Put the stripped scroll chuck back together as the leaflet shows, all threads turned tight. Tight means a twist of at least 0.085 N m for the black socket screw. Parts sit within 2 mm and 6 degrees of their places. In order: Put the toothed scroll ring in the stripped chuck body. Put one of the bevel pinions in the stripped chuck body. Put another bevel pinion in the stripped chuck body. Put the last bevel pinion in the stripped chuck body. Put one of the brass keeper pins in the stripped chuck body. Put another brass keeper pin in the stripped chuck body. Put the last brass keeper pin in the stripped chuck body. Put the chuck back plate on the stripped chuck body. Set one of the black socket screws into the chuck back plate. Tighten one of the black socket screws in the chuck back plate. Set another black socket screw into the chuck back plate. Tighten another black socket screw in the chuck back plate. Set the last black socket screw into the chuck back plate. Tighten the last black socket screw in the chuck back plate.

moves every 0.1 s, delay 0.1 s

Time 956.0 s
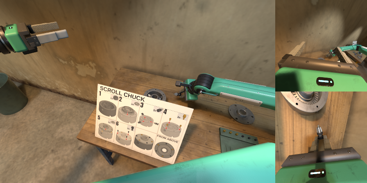C550 R566654375485589543500456590019e646580296 L441545354580507559560486421110e351591258

R479517519507486494500
R484517513506488495500
R490513507504492496500
R495508502503495498500
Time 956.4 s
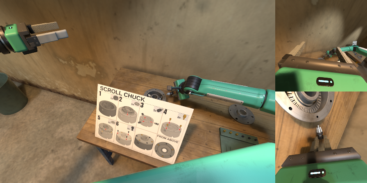C550 R557662384484586549476448582019e638587303 L441545354580507559560486421110e351591258

R499503500
R500500499
hold
hold
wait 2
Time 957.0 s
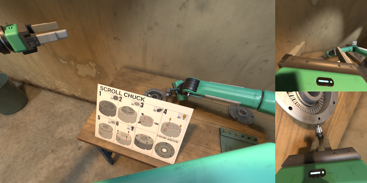C550 R556663385483585550473447581019e637589304 L441545354580507559560486421110e351591258

R499499498
R497500496499500502500
R496500496
R496499497
R495499497
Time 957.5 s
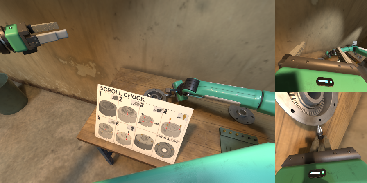C550 R555664384482585549474448581019e637589304 L441545354580507559560486421110e351591258

R494499497
R494499497
R495499497
R495499497
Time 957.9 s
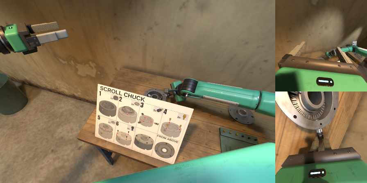C550 R553664383482585549474448581019e636590305 L441545354580507559560486421110e351591258

R495499497
R496499497
R496499497
R495499497
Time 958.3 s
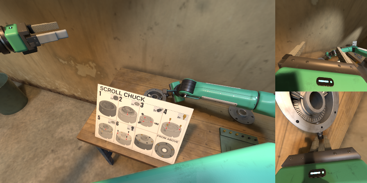C550 R551664383482585549474448581019e636591305 L441545354580507559560486421110e351591258

R494499497
R495499498
R495499497500500501500
R495499497
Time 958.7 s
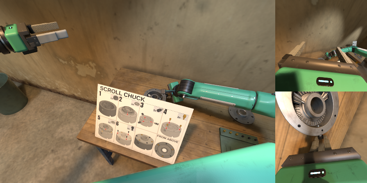C550 R549664382482585549474448581019e635592306 L441545354580507559560486421110e351591258

R494499497
R495499497
R495499497
hold
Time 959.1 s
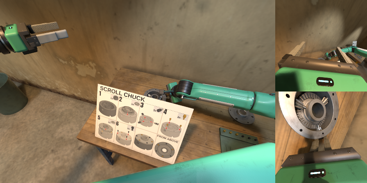C550 R546664381481585549474447581019e634593306 L441545354580507559560486421110e351591258

R498499498
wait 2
R499500499500500500510
R499500499500500500509
hold
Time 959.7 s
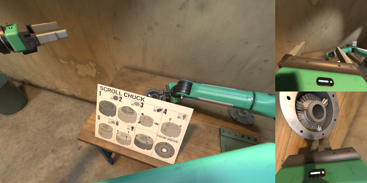C550 R546664381481585549474447581019e633593307 L441545354580507559560486421110e351591258

hold
R502499499
R504499501500499500500
R506500502
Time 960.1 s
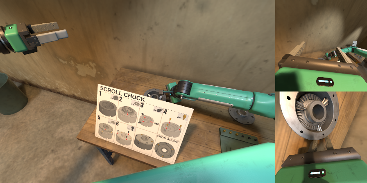C550 R546664381481585549474447581028e633593307 L441545354580507559560486421110e351591258

R507500502501499499500
R505500501501499499500
hold
R500499499500500500480
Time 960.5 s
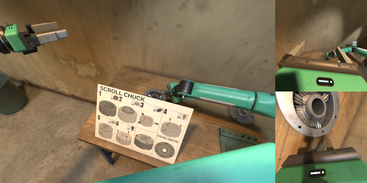C550 R548664382481585549472447580028e634592306 L441545354580507559560486421110e351591258

R500499499
hold
hold
R499499499
R498499498
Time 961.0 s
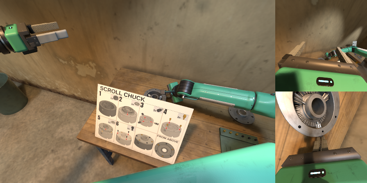C550 R548664382481585549472447580005e634592306 L441545354580507559560486421110e351591258

R496499498
R494499497
R494499497
R493499496
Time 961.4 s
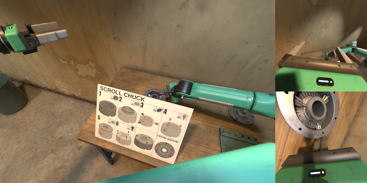C550 R547664382482585550472447580005e633593306 L441545354580507559560486421110e350591258

R493499496500499501500
R493499496
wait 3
R494499495
R495499495
hold
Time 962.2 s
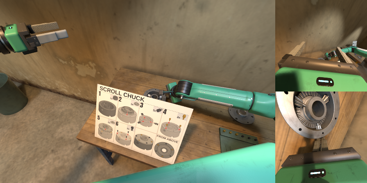C550 R547664382483585550473447580005e633593306 L441545354580507559560486421110e350591258

R496499495
hold
hold
R495499496
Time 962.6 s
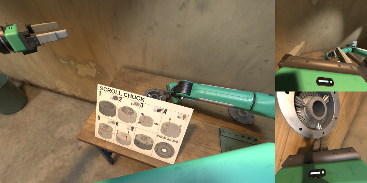C550 R547664381482585550472447580005e633593306 L441545354580507559560486421110e350591258

hold
hold
hold
R500499499
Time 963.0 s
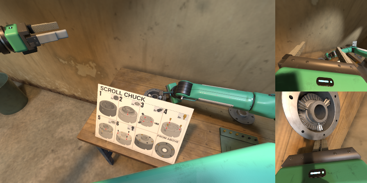C550 R546664381481585550472447580005e634593306 L441545354580506559560486421110e351591258

R498499498
R497499498
R497499498
hold
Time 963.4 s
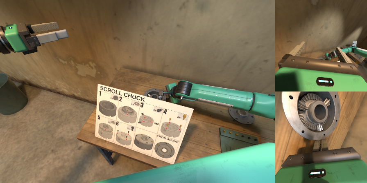C550 R546664380481585550472447580005e633593306 L441545354580507559560486421110e351591258

hold
R497499498
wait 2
R498498498
R500496499500501501500
R504491498499504502500
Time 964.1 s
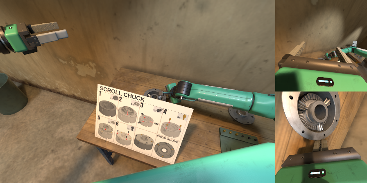C550 R545664380482585550472447580005e633594306 L441545354580507559560486421110e350591258

R509487495497508504504
R515482488495516506500
R520480480493524509504
R529481473491531511500
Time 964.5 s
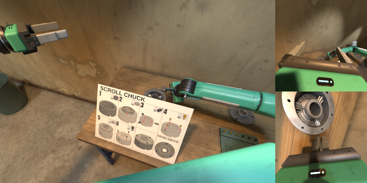C550 R550658377484586548491450586012e636591304 L441545354580507559560486421110e351591258

R536486467491536512503
R541492464491539512500
R543496462491540512503
R544498462492541512500
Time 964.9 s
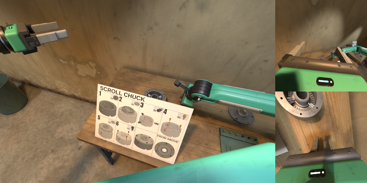C550 R566653364493590543545465582018e646585293 L441545354580506559560486421110e351591258

R545500462494542511500
R545500462495543510500
R545500462496543509500
R545500462497543508500
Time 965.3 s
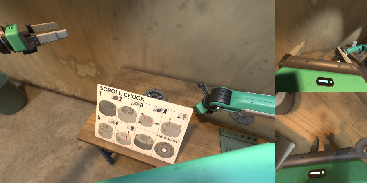C550 R585653348502593536590482540018e655571279 L441545354580506559560486421110e350591258

R545500462498543508500
R544501463499543507500
R542504465500541506500
R537508470500537505500e501477485
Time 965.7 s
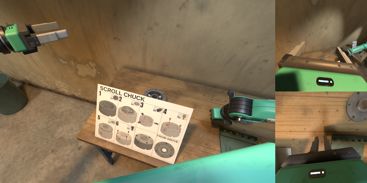C550 R604654332513595530598493480018e659553268 L441545354580506559560486421110e350591259

R531511476501532504500e501488488
R522512484501524503500
R513512490501517502500
R507509495501510500500
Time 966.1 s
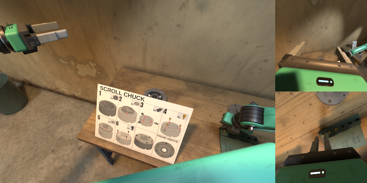C550 R615658324518595525583499444018e659546263 L441545354580507559560486421110e350591259

R502504498500505500500
R500501499500502500500
hold
hold
